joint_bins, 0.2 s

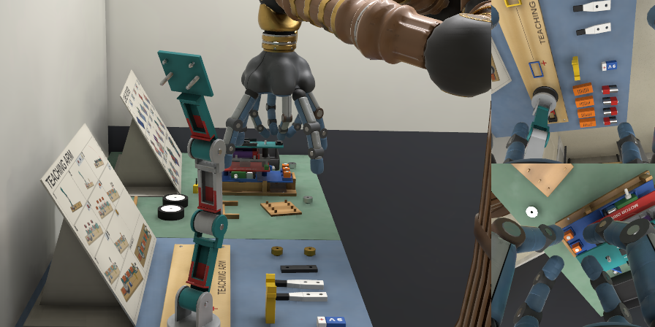R joints -54 105 107 139 -87 -68 -10, 464 -285 180, 1 0 -100, 29 -96 1, 38, tips 0 -29 179, 29 0 179, 0 29 179, -30 0 179. L joints 75 89 -81 135 95 -98 99, 480 333 287, 0 0 -100, -78 -63 0, 195, tips 0 110 179, 110 0 179, 0 -110 179, -110 0 179. Torso joints 390. Base. Camera 506 1751 652, 2 -96 -27, -100 -2 2

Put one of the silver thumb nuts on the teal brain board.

118 125 133 135 135 128 77 43 128 128 129 126 128 129 128 127 129 129 128 129 128 128 128 128 128 128 128 255 128 128 128 128 128 128 128 128 128 128 128 128 128 128 128 128
